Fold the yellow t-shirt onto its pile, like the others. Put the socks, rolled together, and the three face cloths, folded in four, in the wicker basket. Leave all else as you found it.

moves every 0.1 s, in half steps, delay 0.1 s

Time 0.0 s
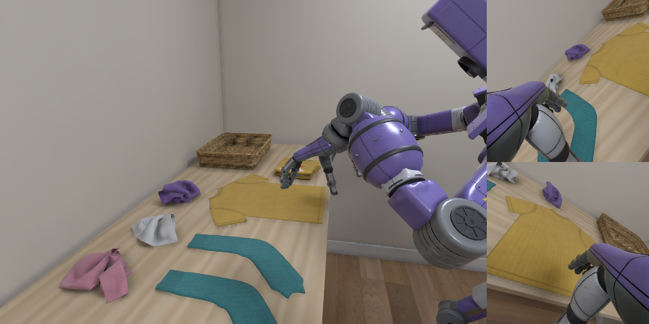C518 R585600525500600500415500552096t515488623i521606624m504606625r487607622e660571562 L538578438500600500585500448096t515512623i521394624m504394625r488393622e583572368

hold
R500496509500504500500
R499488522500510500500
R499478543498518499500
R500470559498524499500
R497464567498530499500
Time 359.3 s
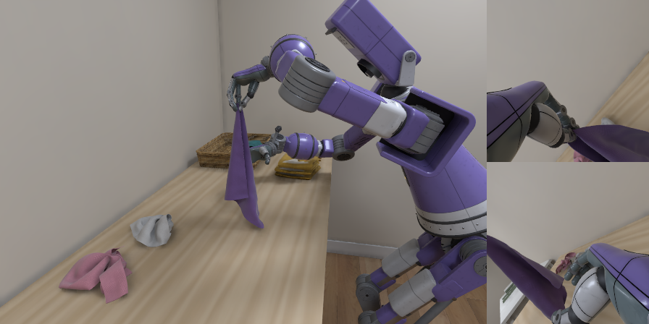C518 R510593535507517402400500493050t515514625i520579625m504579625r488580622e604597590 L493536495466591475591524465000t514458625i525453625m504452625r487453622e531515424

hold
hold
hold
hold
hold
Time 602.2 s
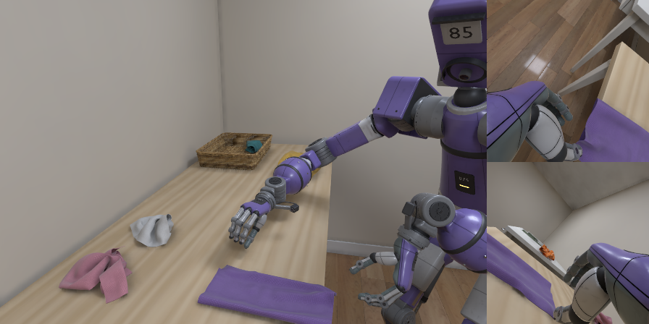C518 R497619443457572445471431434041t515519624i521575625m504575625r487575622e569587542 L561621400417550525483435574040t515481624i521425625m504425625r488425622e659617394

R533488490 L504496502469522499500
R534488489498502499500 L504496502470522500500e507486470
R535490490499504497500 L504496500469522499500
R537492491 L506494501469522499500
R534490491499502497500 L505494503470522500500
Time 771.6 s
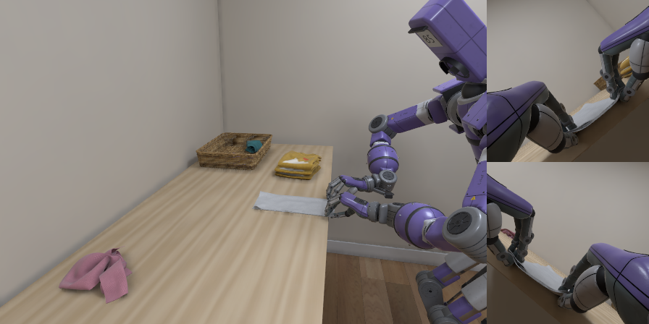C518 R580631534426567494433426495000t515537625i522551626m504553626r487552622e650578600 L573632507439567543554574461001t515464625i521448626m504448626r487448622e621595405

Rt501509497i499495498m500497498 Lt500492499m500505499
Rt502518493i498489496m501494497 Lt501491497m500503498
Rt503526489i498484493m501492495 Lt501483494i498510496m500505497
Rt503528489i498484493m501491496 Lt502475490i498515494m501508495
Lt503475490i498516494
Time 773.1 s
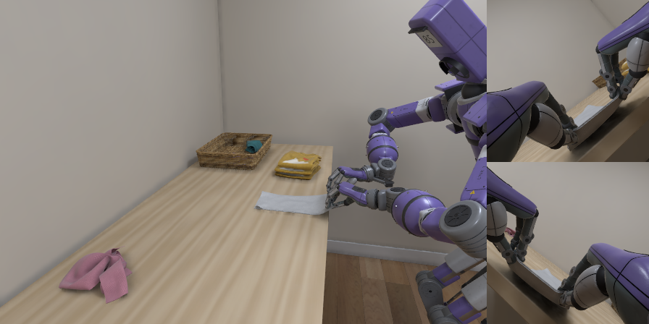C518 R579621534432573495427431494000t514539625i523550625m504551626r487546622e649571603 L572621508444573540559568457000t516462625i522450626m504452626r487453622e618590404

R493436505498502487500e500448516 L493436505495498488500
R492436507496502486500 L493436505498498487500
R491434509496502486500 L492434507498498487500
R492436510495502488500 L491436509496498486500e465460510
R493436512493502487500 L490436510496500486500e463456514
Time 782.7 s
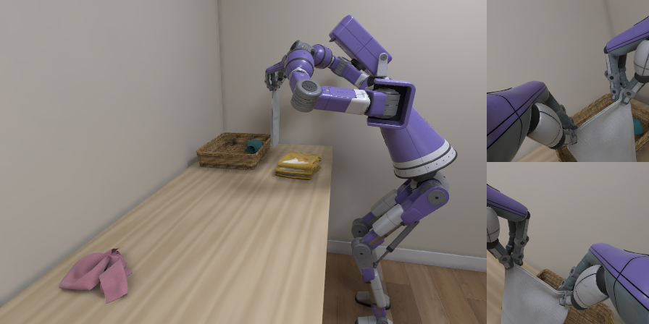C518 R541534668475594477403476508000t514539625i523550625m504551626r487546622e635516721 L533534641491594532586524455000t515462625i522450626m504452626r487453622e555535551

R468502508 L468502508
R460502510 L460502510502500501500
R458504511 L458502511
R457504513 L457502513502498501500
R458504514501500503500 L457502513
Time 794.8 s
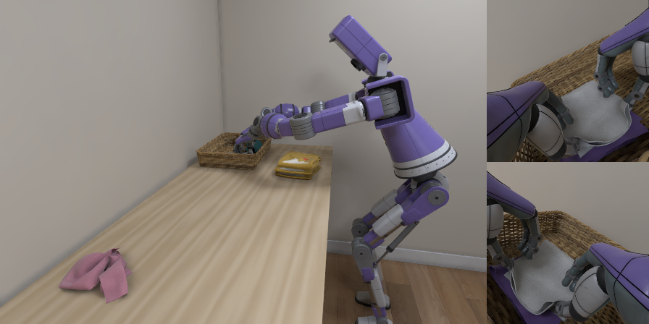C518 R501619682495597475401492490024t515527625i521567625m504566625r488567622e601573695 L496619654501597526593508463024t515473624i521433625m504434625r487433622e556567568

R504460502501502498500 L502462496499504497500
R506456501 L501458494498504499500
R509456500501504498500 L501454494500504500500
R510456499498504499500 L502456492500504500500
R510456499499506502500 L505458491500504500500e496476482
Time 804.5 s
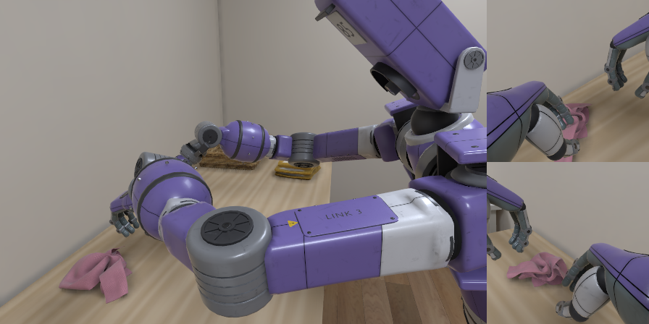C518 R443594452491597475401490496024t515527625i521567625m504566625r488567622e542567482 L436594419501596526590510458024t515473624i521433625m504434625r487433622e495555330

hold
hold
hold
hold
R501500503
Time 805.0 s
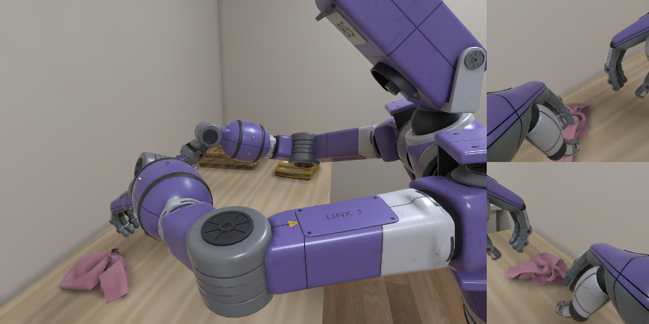C518 R443594452491596475401490496024t515527625i521567625m504566625r488567622e542567482 L437594419501596526590510458024t515473624i521433625m504434625r487433622e495555330

R502500505 B500499502
R502500508500502500500 B499499504
R503500511 B499499506
R506500515500504500500 B499498508
R507500515500504500500 B499497510
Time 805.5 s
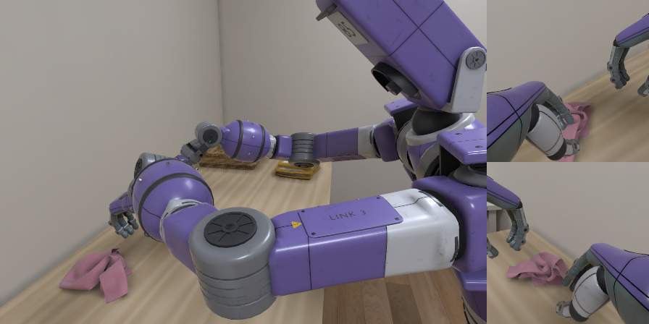C518 R443594452491596475401490496024t515527625i521567625m504566625r488567622e542567482 L437594417501596526591510459024t515473624i521433625m504434625r487433622e496555329

R508500523500504500500 B498497512
R509500525500506500500 B498497513
R509500525500506500500 B498496514
R510500528500506500500 B498496516
R511500534500508500500 B498496518
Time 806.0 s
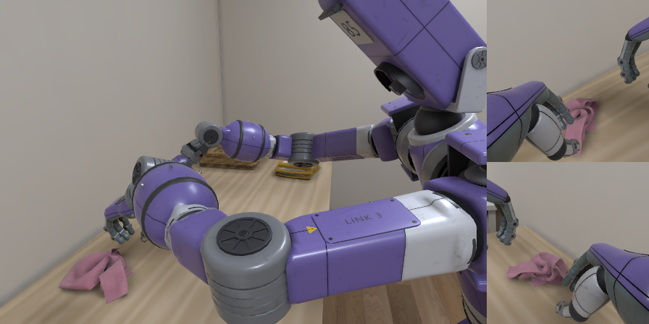C518 R443594452491597475401490496024t515527625i521567625m504566625r488567622e542568484 L436594411500596526593510464024t515473624i521433625m504434625r487433622e499555326

R513500535500508500500 B498495520
R514500537500508500500 B497495521
R515500540500508500500 B497495521
R516500541500510500500 B497494522
R516500541500510500500 B497494523
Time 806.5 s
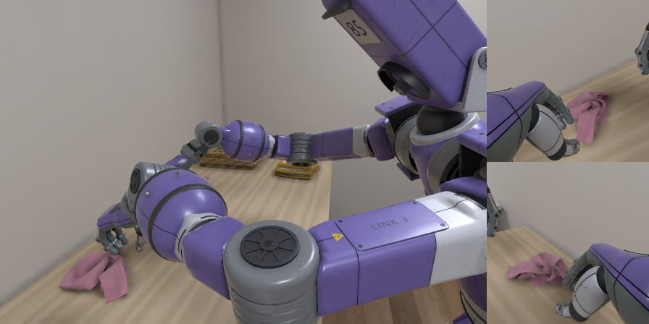C518 R444594452491596475401490496024t515527625i521567625m504566625r488567622e541568486 L436594401498596526595510470024t515473624i521433625m504434625r487433622e505555321

R516502545500510500500 B497494524
R516500545500510500500 B497494525
R517500544500510500500 B497493525
R516500545501510498500 B496493525
R517500548501510498500e526490528 B496494525
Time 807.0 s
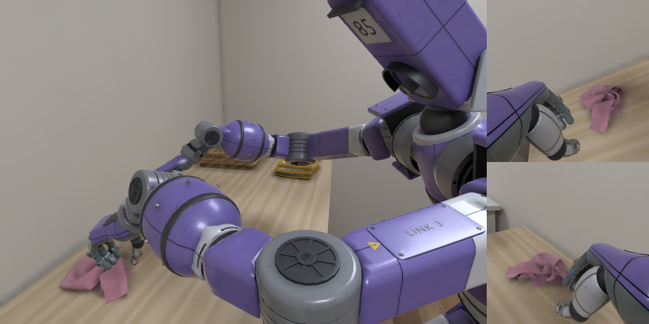C518 R443594453491596475401490497024t515527625i521567625m504566625r488567622e541568490 L437594388496596526597510479024t515473624i521433625m504434625r487433622e513555315

R517498544500510500500 B497494525
R517500544500510500500 B497494525
R514502544500508500500 B497494525
R516500545500510500500 B497494525
R516500541500510500500 B497494524
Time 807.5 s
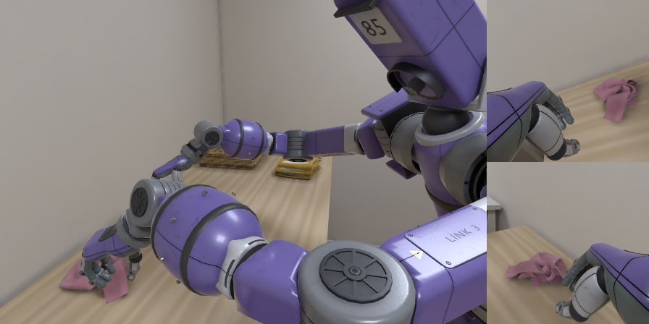C518 R443594453491597475401490496024t515527625i521567625m504566625r488567622e540567493 L440594376493596525599510488024t515473624i521433625m504434625r487433622e522555310

R515500540500508500500 B497494522
R515500540498508499500 B497494521
R515500540500508500500 B497495521
R513500535500508500500 B497495520
R512500532500508500500 B497495519
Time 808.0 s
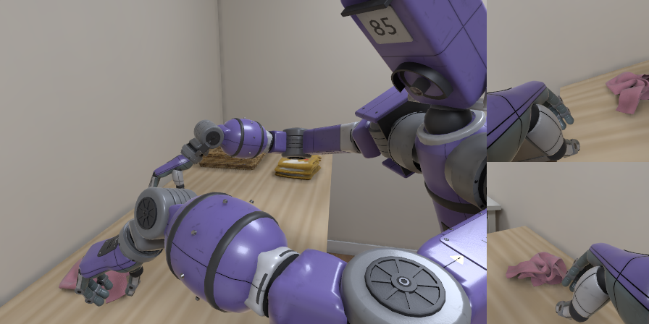C518 R444594453491596475401490496024t515527625i521567625m504566625r488567622e539566496 L443594366491596525599510496024t515473624i521433625m504434625r487433622e530555306

R510500531500508500500 B498496517
R509500530500506500500 B498496516
R509500525500506500500 B498496514
R509502521 B498497512
R507500520500504500500 B499498510
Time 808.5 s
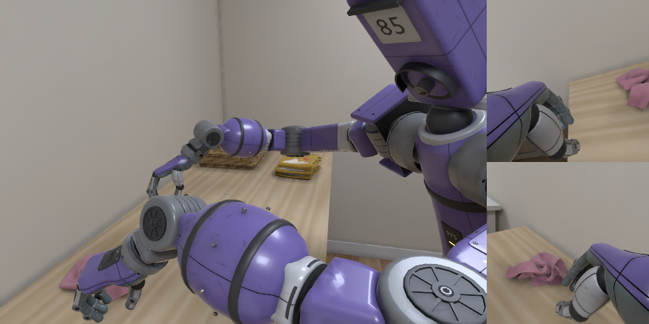C518 R444594453491596475401490496024t515527625i521567625m504566625r488567622e538565499 L446594358490596524599510502024t515473624i521433625m504434625r487433622e537555304

R506500515 B499498509
R503500511501502498500 B499498507
R502500508501502498500 B499499505
R502500505500502500500 B500499503
hold
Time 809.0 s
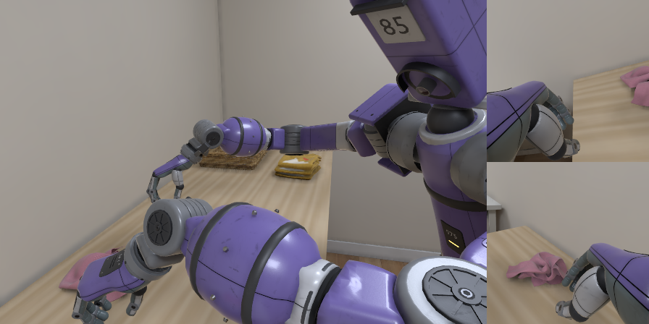C518 R444594452492597475401490496024t515527625i521567625m504566625r488567622e537564499 L447594355489596524599510504024t515473624i521433625m504434625r487433622e540555303

hold
hold
hold
R496508500502502505500t500497500i500503500m500503500r500503500
R488518498503506511500t500495500i500505500m500505500r500505500
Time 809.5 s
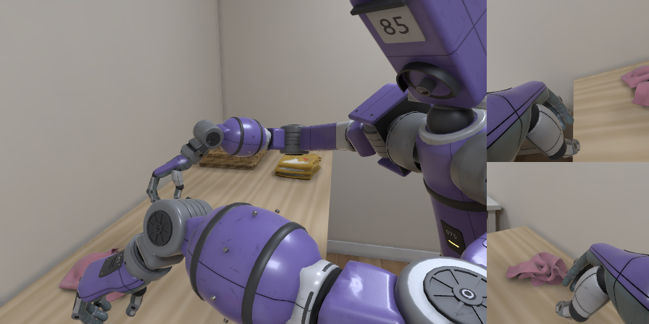C518 R443594452491596475401490496024t515527625i521567625m504566625r488567622e537564500 L447594355489596524599510505024t515473624i521433625m504434625r487433622e540555303

R479530497506510519500
R471536495507512524500
R466542495508512527500
R463546496508510527500
R461548497507510529500
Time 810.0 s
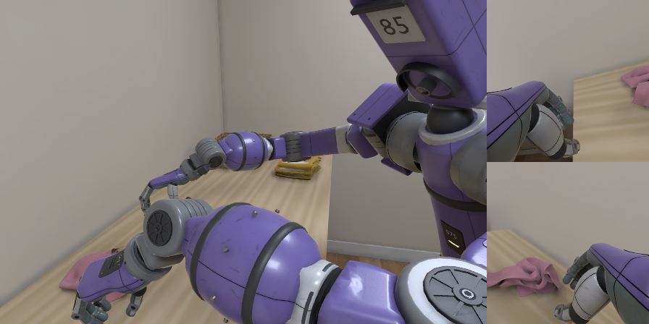C518 R436602452471594482404471504034t515522625i521572625m504571625r488572622e538569498 L447594355489596524599510505024t515473624i521433625m504434625r487433622e540555303

R455548498507510529500
R453550499507510529500
R449552497507508529500
R446554498507508529500
R447550501508508527500
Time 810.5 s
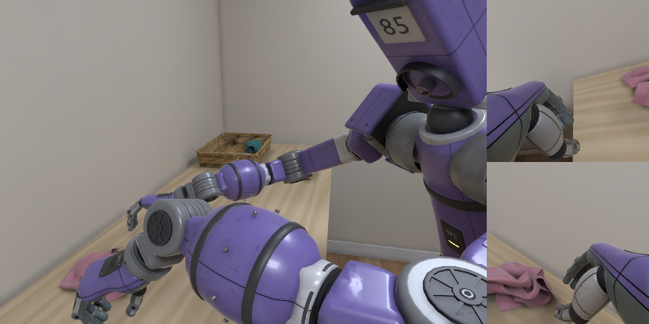C518 R423615452447585491415448508034t515522625i521572625m504571625r487572622e536583489 L447594355489596524599510505024t515473624i521433625m504434625r487433622e540555303

R456544501506506522500
R468530501505504516500
R484516500
R496506500
hold
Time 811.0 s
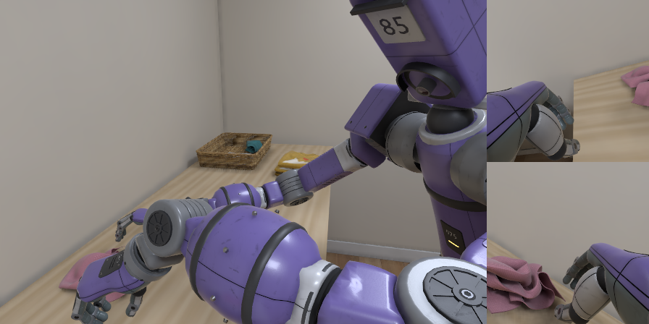C518 R414623452436577496423436509034t515522625i521572625m504571625r487572622e534594475 L447594355489596524599510505024t515473624i521433625m504434625r487433622e540555303

hold
R493502501
R487504502
R479506505
R474508506
R468506505
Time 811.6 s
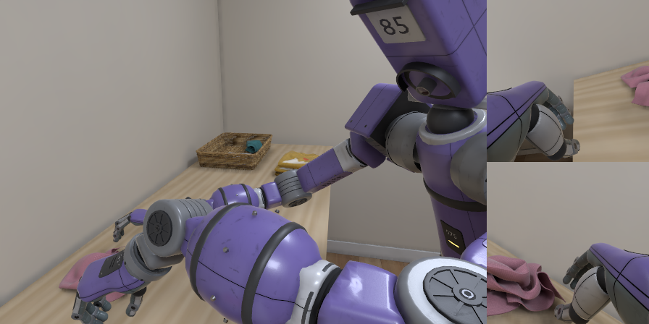C518 R411624452436576496424436509034t515522625i521572625m504571625r487572622e532594473 L447594355489596524599510505024t515473624i521433625m504434625r487433622e540555303

R469504503
R476500503
R483500502
R491500500
hold
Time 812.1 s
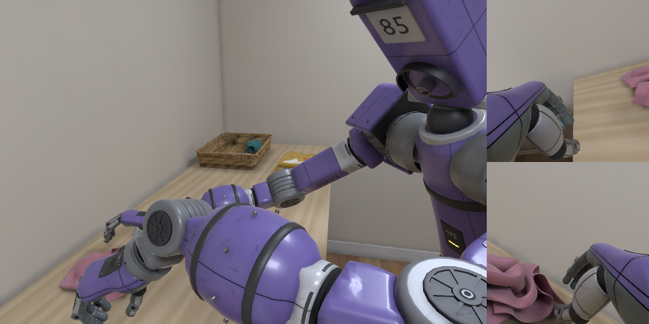C518 R404625453436576496424436509034t515522625i521572625m504571625r487572622e526591466 L447594355489596524599510505024t515473624i521433625m504434625r487433622e540555303

hold
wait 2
R501502498t500507500i500495500m500495500r500494500
R502502496
R503502495t500506500i500495500m500495500r500494500
R503504495t500505500i500495500m500495500r500494500
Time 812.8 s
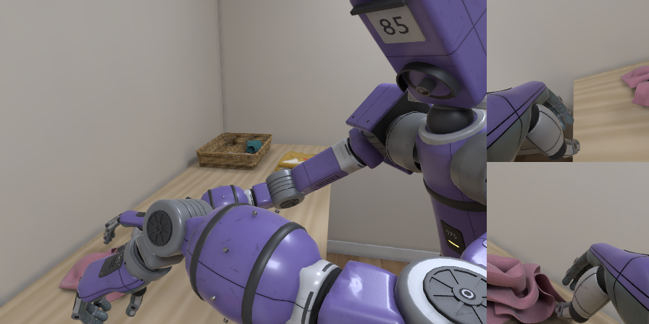C518 R404625453436576496424436509026t515527625i521568625m504568625r487567622e526591465 L447594355489596524599510505024t515473624i521433625m504434625r487433622e540555303

R503504495t500504500i500495500m500495500r500494500
R505504496t500504500i500495500m500495500r500494500
R505504496t500505500i500495500m500495500r500494500
R505504498t500505500i500495500m500495500r500494500
R504502497t500505500i500495500m500495500r500494500
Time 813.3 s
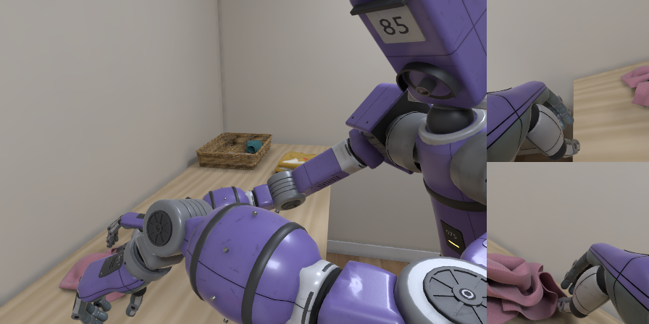C518 R405626452436576496424436509012t515533625i521561625m504560626r487559622e527592465 L447594355489596524599510505024t515473624i521433625m504434625r487433622e540555303

R504502500t500505500i500494500m500494500r500494500
R504504500t500505500i500494500m500494500r500494499
R504504500t500505500i500494500m500494500r500494499
Rt500506500i500494499m500494500
Rt500507499i500493498m500494499r500498500
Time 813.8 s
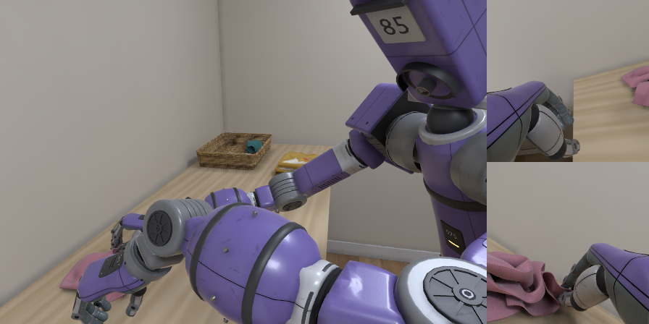C518 R406627452436576496424436509000t515539625i521554626m504552626r487549621e528593465 L447594355489596524599510505024t515473624i521433625m504434625r487433622e540555303

Ri500495499m500498499
Rt501514495i499490497m500495497
Rt502522492i498486495m501493496
Rt503527488i498483493m501491495
Rt503527489
Rt504526489
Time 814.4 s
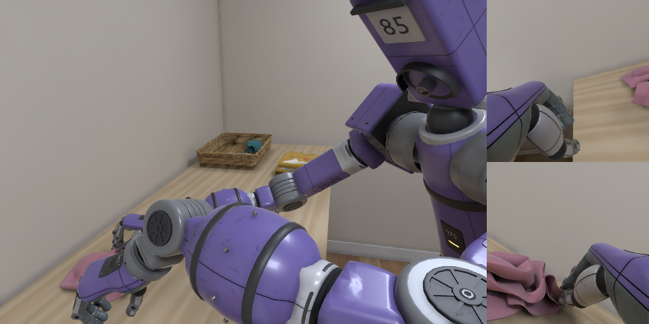C518 R406627451436576496424436509000t514540626i520552626m504550626r487547621e528593466 L447594355489596524599510505024t515473624i521433625m504434625r487433622e540555303

hold
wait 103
R500486500 L507498495504498502500
R503470499499500502500 L515496490508494502500
R504450497500500504500e503484531 L523492483514490503500
R507442495 L527490480516488504500
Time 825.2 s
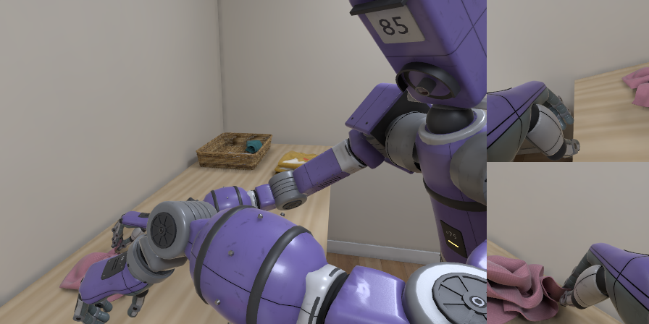C518 R406623451435576496424436509000t513540625i518552626m503550626r487547621e528593467 L448593354488596526599511507024t515473624i521433625m504434625r487433622e541556300

R507432495501502503500 L529490480518488505500
R511432492 L529492480518488505500
R511432492499500502500 L528492479516490504500
R511434492499498502500 L527494480514490503500
R512434491501498503500 L526492482513490505500
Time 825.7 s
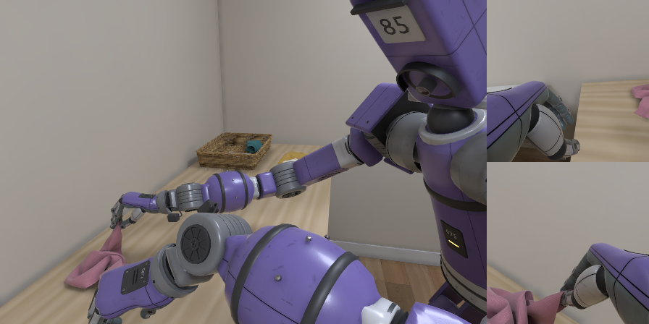C518 R409607450433575497426434510000t513540625i518552626m503550626r487547621e529588476 L455591349480590538597513519024t515473624i521433625m504434625r487433622e550559291

R515434490 L524494486513492505500
R517436489499500502500e500474525 L521494486511492504500
R518434487499498502500 L519496486512492502500
R518438487499498502500 L517496486511492501500
R520436484 L516496488510494503500
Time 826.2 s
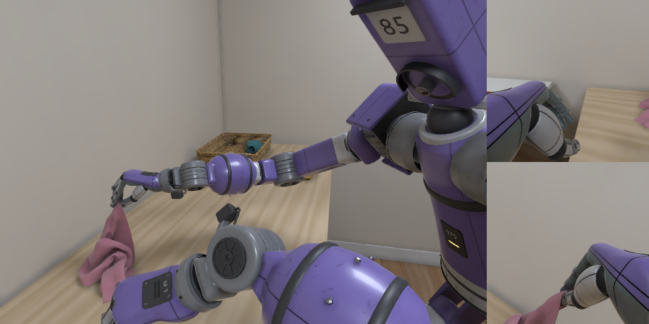C518 R413590447432573496427432509000t513540625i518552626m503550626r487547621e529581482 L461589345473584546595514528024t515473624i521433625m504434625r487433622e558562285

R523436483499498502500 L517494489510494503500
R526438482501498503500 L517494489510494503500
R527440480 L517496489510494503500
R528442479500498500500 L516496488510492503500
R528442479500498500500 L516496488510492503500
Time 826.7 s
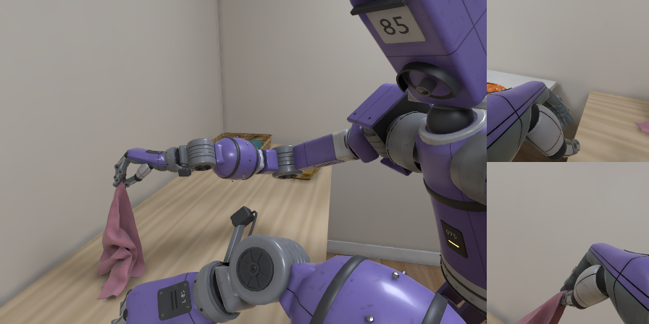C518 R419574442431572496428431508000t513540625i518552626m503550626r487547621e529577485 L465587342468579552593514535024t515473624i521433625m504434625r487433622e564563281

R529442477502498501500e495476509 L517496489510492503500
R530444475502496501500 L517494489510494503500
R531444473500496500500 L518496487511494501500
R531448472500496500500 L517496489510494503500
R532448470500494500500 L516496488510492503500e523496487
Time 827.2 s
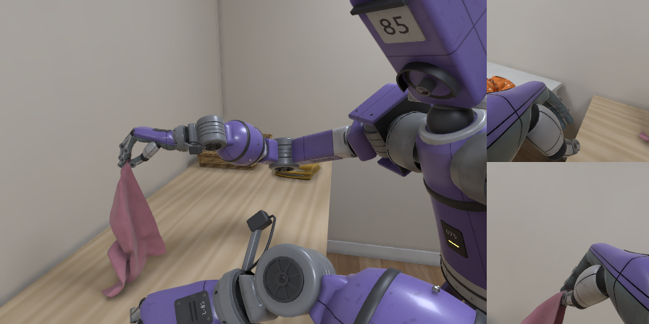C518 R427559436430572494428431506000t513540625i518552626m503550626r487547621e527571487 L470586339463574557590513543024t515473624i521433625m504434625r487433622e570565278

R532448467499494497500 L515496490508494502500
R533450465499494497500 L516496488508494502500
R534454464501492498500 L515496490510494503500
R534454464501492498500 L515496490510494503500
R536454463499492497500e485476490 L516496491508494502500
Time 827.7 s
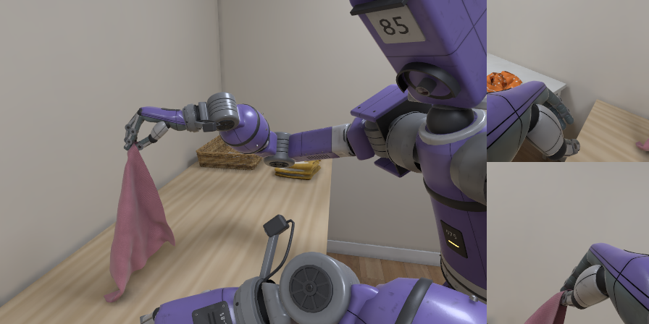C518 R435546427432572490427431502000t512540625i518552626m503550626r487547621e524567485 L473584336457568560586511549024t515473624i521433625m504434625r487433622e576565275

R538458459499492497500e484476487 L517496489508494502500
R539464458499492497500 L517496489510494503500
R540470456501490498500 L516496488510494503500
R541472454501490498500 L516496491510492503500
R541476454499492497500 L517496489510492503500
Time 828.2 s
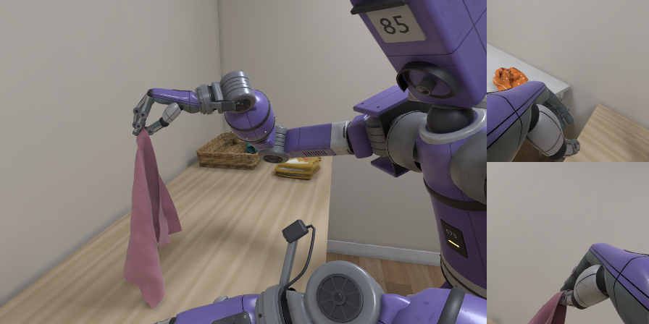C518 R445536417434573485426433496000t512540625i518552626m503550626r487547621e520562481 L478583334452562563583509554024t515473624i521433625m504434625r487433622e582565273

R544478453500492496500 L517496489510494503500
R545480452502490496500 L516496488510494503500
R545482452502490496500 L516496491510494503500
R543482451500490496500e481478472 L515496490508494502500
R543484451500490496500 L515496490508494502500
